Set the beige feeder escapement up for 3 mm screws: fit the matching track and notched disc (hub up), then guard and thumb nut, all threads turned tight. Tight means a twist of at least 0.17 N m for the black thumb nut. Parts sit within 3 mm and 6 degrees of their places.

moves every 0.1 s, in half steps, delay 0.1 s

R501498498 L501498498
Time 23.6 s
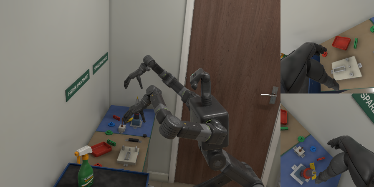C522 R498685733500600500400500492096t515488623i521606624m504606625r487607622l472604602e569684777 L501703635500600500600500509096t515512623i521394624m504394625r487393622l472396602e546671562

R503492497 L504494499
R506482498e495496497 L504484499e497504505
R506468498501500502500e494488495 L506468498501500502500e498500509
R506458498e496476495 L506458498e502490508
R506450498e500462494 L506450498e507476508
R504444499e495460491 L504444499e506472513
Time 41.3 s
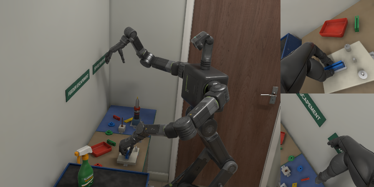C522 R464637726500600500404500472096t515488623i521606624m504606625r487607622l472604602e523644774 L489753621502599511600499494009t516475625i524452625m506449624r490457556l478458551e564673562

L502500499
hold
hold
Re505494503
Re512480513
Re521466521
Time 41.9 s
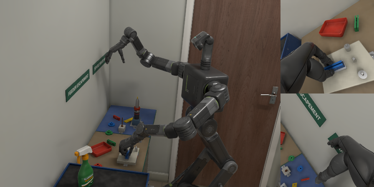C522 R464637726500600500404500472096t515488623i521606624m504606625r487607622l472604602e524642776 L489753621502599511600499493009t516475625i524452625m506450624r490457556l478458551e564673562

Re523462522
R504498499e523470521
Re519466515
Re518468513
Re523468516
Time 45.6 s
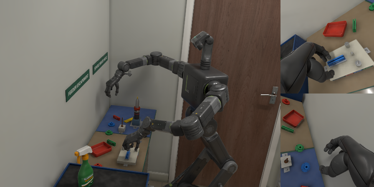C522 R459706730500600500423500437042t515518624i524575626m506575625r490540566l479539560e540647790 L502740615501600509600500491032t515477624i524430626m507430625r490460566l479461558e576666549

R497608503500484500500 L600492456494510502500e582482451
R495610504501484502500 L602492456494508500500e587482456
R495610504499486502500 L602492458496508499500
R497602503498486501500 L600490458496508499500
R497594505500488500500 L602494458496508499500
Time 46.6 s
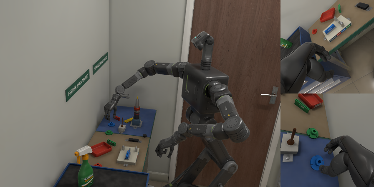C522 R458748731500600500436500423042t515518624i524575626m506575625r490540566l479539560e531662781 L548737595499600500597501477032t515476624i524430626m507430625r490460566l478461559e621656535

hold
hold
hold
hold
L500500500
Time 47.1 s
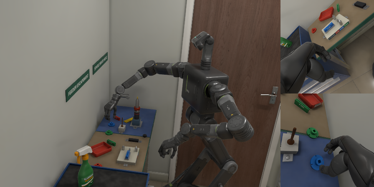C522 R457748731500600500436500423042t515518624i524575626m506575625r490540566l479539560e531662781 L550737595500600500597500477032t515476624i524430626m507430625r490460566l478461559e622656535

R502496499 L498500501
hold
R500496500
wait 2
R502514499
R502530501
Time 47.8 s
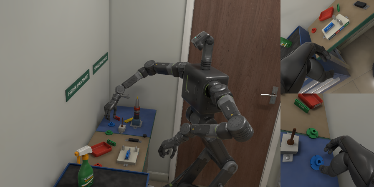C522 R457748731500600500436500423042t515518624i524575626m506575625r490540566l479539560e531662781 L550737595500600500597500477032t515476624i524430626m507430625r490460566l478461559e621656535

R502540501
R502536501
R502532501
R502526499
R502516499
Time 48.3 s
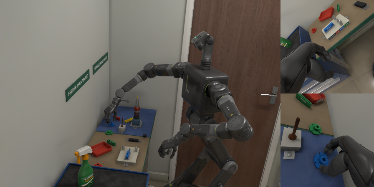C522 R458757732500600500436500423042t515518624i524575626m506575625r490540566l479539560e530668778 L550737595500600500597500477032t515476624i524430626m507430625r490460566l478461559e621656535

hold
hold
Rt500503500i500496500m500497500
Rt500505500i500494500m500495500
Rt500505500i500494500m500495500
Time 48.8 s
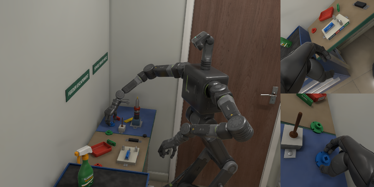C522 R458759732500600500436500423037t515521624i524572626m506573625r490540566l479539560e530668778 L550737595500600500597500477032t515476624i524430626m507430625r490460566l478461559e621656535

Rt500504500i500494500m500495500
Rt500504500i500494500m500495500
Rt500504500i500494500m500495500
Rt500505500i500494500m500495500
Rt500505500i500494500m500495500
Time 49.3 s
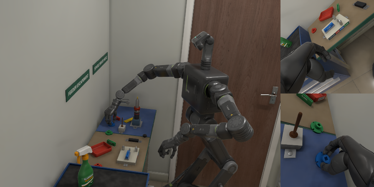C522 R458759732500600500436500423022t516527625i524562626m506565625r490540566l479539560e530668778 L550737595500600500597500477032t515476624i524430626m507430625r490460566l478461559e621656535

Rt499500500i500493500m500495500
Rt500504499i499497499m500498499
Rt501511497i499495498m500497498r500501498l500500498
Rt502519495i498494497m500495497r500500497l501500497
Rt502519494i498492497m499493497r500500497
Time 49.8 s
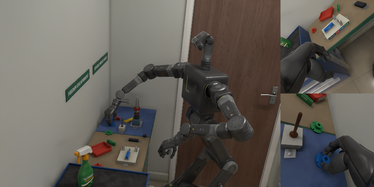C522 R458759732500600500436500423018t515528624i524560626m507562625r491540565l479539558e530668778 L550737595500600500597500477032t515476624i524430626m507430625r490460566l478461559e621656535

Rt502519495i498490497m499492497r500500497l501501497
Rt502518495r500500497
Rr500500497l500500498
Rr499500497l500500498
hold
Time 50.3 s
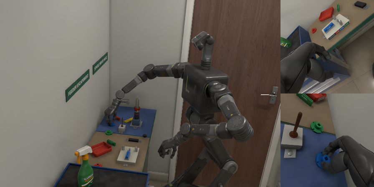C522 R458759732500600500436500423017t515529624i524560626m506562625r490540560l479540554e530668778 L550737595500600500597500477032t515476624i524430626m507430625r490460566l478461559e621656535

R499486498r500501497l500501498
R501464496
R502448477500494500500
R505448444500482500500i498490496r499501499l500501499e483472492
R507454410500474500500
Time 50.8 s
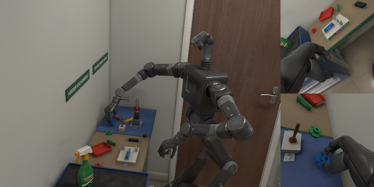C522 R458751727500600500440500420017t515529624i524560626m506562625r490541557l479541552e530664779 L550737595500600500597500477032t515476624i524430626m507430625r490460566l478461559e621656535

R507462394500470500500
R507466390502468499500r500501499l500501499
R509468387500466500500
R513470386500466500500e460496443
R517472387500466500500e461498438
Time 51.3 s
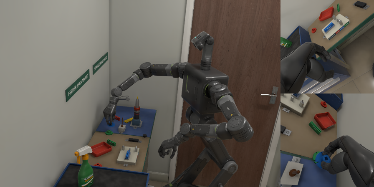C522 R460742699500600500465500406017t515529624i524560626m506562625r490542556l478542551e520663768 L550737595500600500597500477032t515476624i524430626m507430625r490460566l478461559e621656535

R520476388500464500500e462500432
R524480389500462500500e467506430
R530484389500460500500e470510425
R535488392500460500500e473510422
R538494395498460501500e477512419
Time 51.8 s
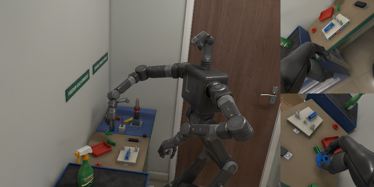C522 R466738670500600501498501400017t515529624i524560626m506562625r490542556l478542551e512664749 L550737594500600500597500477032t515476624i524430626m507430625r490460566l478461559e621656535

R542496400498460501500e483512422
R543498412500462500500e488514422
R546500422500462500500e491512426
R557502429500460500500
R573504435500460500500
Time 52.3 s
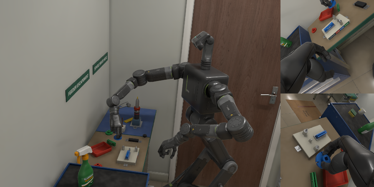C522 R478739648500600500533500406017t515529624i524560626m506562625r490542556l478542551e509667730 L550737594500600500597500477032t515476624i524430626m507430625r490460566l478461559e621656535

R581508447499462498500
R581514464499464498500
R565524479499472498500
R539532491e504514484
R516530497498496501500
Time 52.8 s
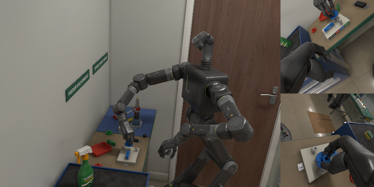C522 R495744638501600500557500418017t515529624i524560626m506562625r490542556l478542551e510671722 L550737594500600500597500477032t515476624i524430626m507430625r490460566l478461559e621656535

hold
hold
hold
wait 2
R501498504
R500498506
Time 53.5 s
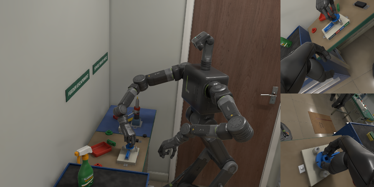C522 R495746638501600500557499418017t515529624i524560626m506562625r490542556l478542551e510672722 L550737594500600500597500477032t515476624i524430626m507430625r490460566l478461559e621656535

hold
hold
R502498501
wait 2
R503504503
R504508505
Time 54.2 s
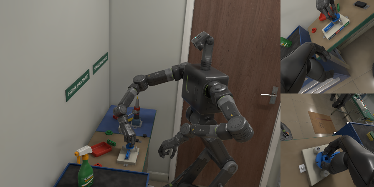C522 R495746639501600500557499418017t515529624i524560626m506562625r490542556l478542551e510672722 L550737594500600500597500477032t515476624i524430626m507430625r490460566l478461559e621656535

R502506506
hold
hold
Rt501518495r500501499
hold
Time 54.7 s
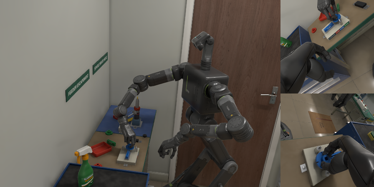C522 R495748639501600500557499418017t515529624i524560626m506562625r490542556l478542551e510673722 L550737594500600500597500477032t515476624i524430626m507430625r490460566l478461559e621656535

hold
R501500502
R501504502
R501506502
R501508504
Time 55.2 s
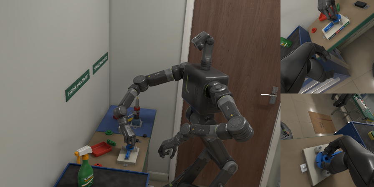C522 R495749639501600500557499418017t514529624i524560626m506562625r490543555l478542551e510674722 L550737594500600500597500477032t515476624i524430626m507430625r490460566l478461559e621656535

R501508504
R501510502
R501508502
R502508501
R501508502
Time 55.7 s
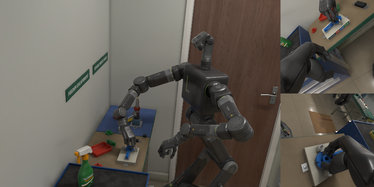C522 R495751639501600500557499418017t514529624i524560626m506562625r490543555l478542551e511675721 L550737594500600500597500477032t515476624i524430626m507430625r490460566l478461559e621656535

R501508502
R501508502
R502506501
hold
hold
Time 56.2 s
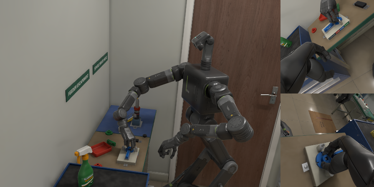C522 R495753639500600500557499418019t514528625i524560626m506563625r490543555l478542551e511677720 L550737594500600500597500477032t515476624i524430626m507430625r490460566l478461559e621656535

Rt501509498i499495499m500496499
R502498501t501500500i500500501m500499500
Rt500499500i500501500m500501500
R501498504t500499500i500502500m500502500
R501496504t500499499i500502499m500502499
R501492502t500498500i500503500m500503500
R501474502t500494500i500510500m500508500r500498504l501498502
R501456502i500509500m500506500r500499503l500499502
R501442502t501498500r500498507l500499504e488464516
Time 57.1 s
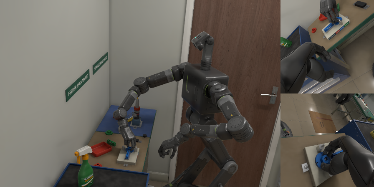C522 R495750639501600500557499418031t514523625i524568626m506570625r490542558l478541552e511674722 L550737594500600500597500477032t515476624i524430626m507430625r490460566l478461559e621656535

R501442504r500499504l500499503e487460514
R501460504l501498505e493474510
R501484502500502500500r500500502
hold
R502500501r500500502l500500502
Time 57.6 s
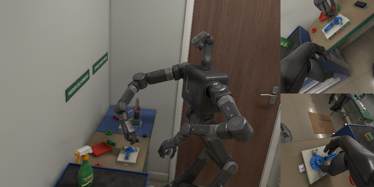C522 R495741639500600500556500417034t515522625i524572626m506571625r490540563l479539558e509669724 L550737594500600500597500477032t515476624i524430626m507430625r490460566l478461559e621656535

Rr500500502
Rt500499500i500501500
Rt500492501i499510501m500492496
Rt500480501i496522501m499476477
Rt500471499i494526499m500475462
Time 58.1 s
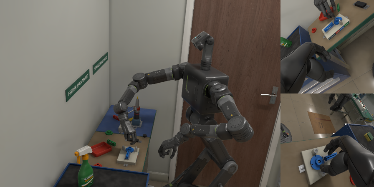C522 R495741639500600500556500417039t515518625i523578627m506565622r490540565l478539559e509669724 L550737594500600500597500477032t515476624i524430626m507430625r490460566l478461559e621656535

Rt500474497i496521497m499485462
Ri498513497m501495478r500500501
Ri496506498m501498491
Rm501499494
Rm500500495
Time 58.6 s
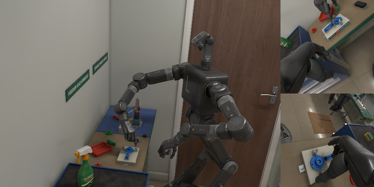C522 R495741639500600500556500417071t515488623i516605624m506543579r490540566l478539560e509669724 L550737594500600500597500477032t515476624i524430626m507430625r490460566l478461559e621656535

Rm500501497
hold
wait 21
R493488519500498500500t500509502i500491502
R485476540t500514502i500486502
R475462565498496501500t500515499i500484496
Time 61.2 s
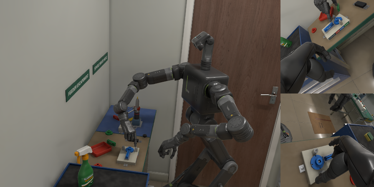C522 R494740641500600500557500418065t515492624i515600625m506544574r490540566l478539560e509668727 L550737594500600500597500477032t515476624i524430626m507430625r490460566l478461559e621656535

R468456584498496501500t500512494i500488492
R466454597500494500500t500511487i501489484e501470566
R467458601502494499500t501511485i501491487e504468565
R471464602502494499500t500505491i500497493e511474568
R472468606500494500500t500502496i500501500e516482568
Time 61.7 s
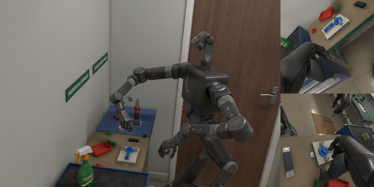C522 R486730663500600500560500420032t516514610i516578609m506544574r490540566l478539560e510662745 L550737594500600500597500477032t515476624i524430626m507430625r490460566l478461559e621656535

R477474607500494500500t500503499i500498500m500500499r500500499e520486567
R478480611500494500500t500502498i500498498m500500499r500500499e520486563
R482484609500494500500t500502499i500498499e521488558
R482486609502494499500t501505499i501495499m500500497r500500498l501500498e524488553
R486492610502494499500t500500499i500500499m500500501r500500501l501500500e525492551
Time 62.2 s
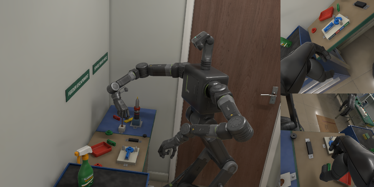C522 R480725691500600499564499423028t516517607i516577608m506544573r490540565l478539559e516658761 L550737595500600500597500477032t515476624i524430626m507430625r490460566l478461559e621656535

R487494612i500501499r500500501e527492550
R487500614500496500500l500500501e525494545
R488502610500494500500t500499500e523494537
R492512609502494499500
R498522607502494499500
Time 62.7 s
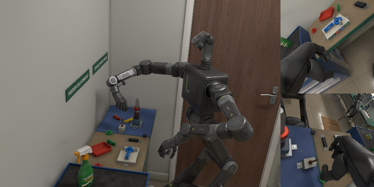C522 R477725719500600499568499426028t516517607i516576607m506544574r490540566l479539559e522657772 L550737595500600500597500477032t515476624i524430626m507430625r490460566l478461559e621656535

R504538601
R513556594
R519572580
R524582568e518524511
R523582552e509526502
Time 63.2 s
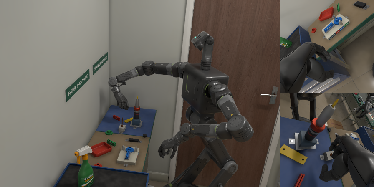C522 R480738743500600499569499428028t516517607i516576607m506544574r490540566l479539560e528662777 L550737595500600500597500477032t515476624i524430626m507430625r490460566l478461559e621656535

R521574536e505526496
R515562516e500526492
R511546503
R506524498
hold
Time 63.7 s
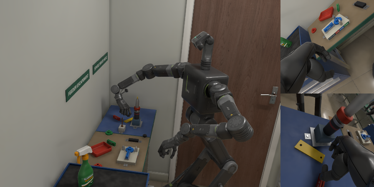C522 R484754749500600500569500428028t516517607i516576607m506544574r490540566l479539560e528668776 L550737595500600500597500477032t515476624i524430626m507430625r490460566l478461559e621656535

hold
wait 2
R499498498
R499498496
hold
hold
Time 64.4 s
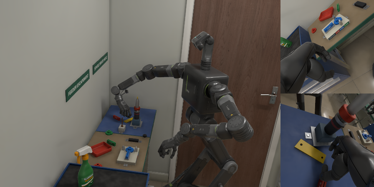C522 R484755749500600500569500428028t516517607i516576607m506544574r490540566l479539560e528668775 L550737595500600500597500477032t515476624i524430626m507430625r490460566l478461559e621656535

hold
R505516494t500501500i500499501
R508534491
R507544490
R507538494
R505534496
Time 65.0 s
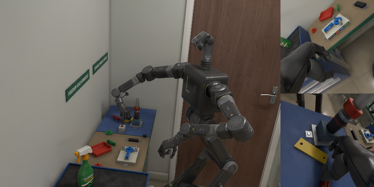C522 R485761747500600500569500428027t516518607i516576608m506544574r490540566l479539560e527673773 L550737595500600500597500477032t515476624i524430626m507430625r490460566l478461559e621656535

R502526499
hold
R500504500
Ri500501500
Rt501505500i501495500
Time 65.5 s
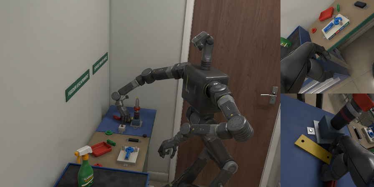C522 R485766747500600499569500428027t516518606i516575607m506544574r490540566l479539560e527675771 L550737595500600500597500477032t515476624i524430626m507430625r490460566l478461559e621656535

hold
hold
Ri500496501
Ri500496501
Rt500501500i500495501
Rt499496500i500495500
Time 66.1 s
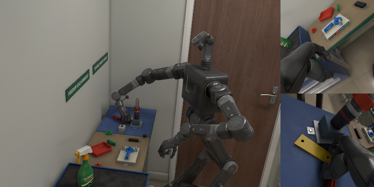C522 R485766747500600499569500428019t517522607i517570608m506544574r490540566l479539560e527675771 L550737595500600500597500477032t515476624i524430626m507430625r490460566l478461559e621656535

Rt500501500i500499500
Rt500505499i500498499m500500498r500500499l500500499
Rt501507498i501496498m500500497r500500497l500500497
Ri501494498m500500497l501500497
Rt501506499i501493498m500500497r500500497
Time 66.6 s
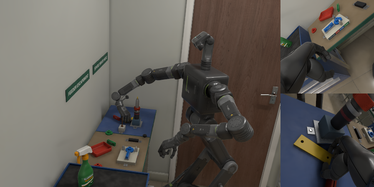C522 R485766747500600499569500428018t517523606i517568607m506544572r490540564l479539558e527675771 L550737595500600500597500477032t515476624i524430626m507430625r490460566l478461559e621656535

Ri501494499m500500497r500500497l501501497
Rm500500497
Rm500500497r500500497l500500498
R501500504m500500497r500500497l500500498
R499498511
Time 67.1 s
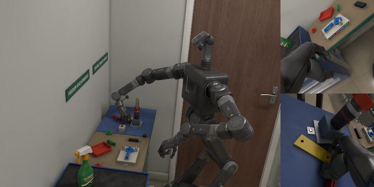C522 R485766747500600500569500428018t517524607i517569607m506544567r490540560l479540554e527675771 L550737595500600500597500477032t515476624i524430626m507430625r490460566l478461559e621656535

R494498523t500505498m500500497r500501498l500501498
R491498532
R490498536
R490498536i501493497m500501498r499501499l500501499
R491498532t500504499i501495498m500501499
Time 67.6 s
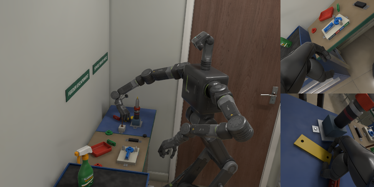C522 R483766754500600500569500428017t517524607i517569608m506544564r491541557l479541552e526676769 L550737595500600500597500477032t515476624i524430626m507430625r490460566l478461559e621656535

R493498521t500501499i500498499r500501500
R498498507t500499500i500501500m500499501r501499501l500499501
Rt500498500
Rt500497500i500502500
Rt500497500i500503500
